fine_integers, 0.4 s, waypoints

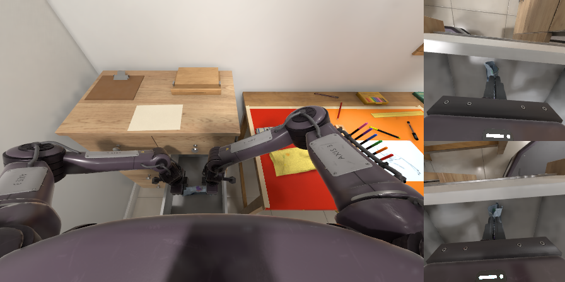R 333 11 612, 1 10 -99, -100 -1 -1, 2. L 332 144 612, 1 -10 -99, 100 1 0, 2. Base. Head 0 56. Camera 126 1 1347, 56 0 -83, 0 -100 0
33326,1144,61150,-21713,21572,1048,206,33188,14399,61241,21619,21729,-1034,193,0,0,0,-3,9769

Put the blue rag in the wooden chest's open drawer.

36807,1186,58333,-21544,21396,606,167,36662,14485,58396,21447,21509,-626,0,-9,1,1,-26,9766
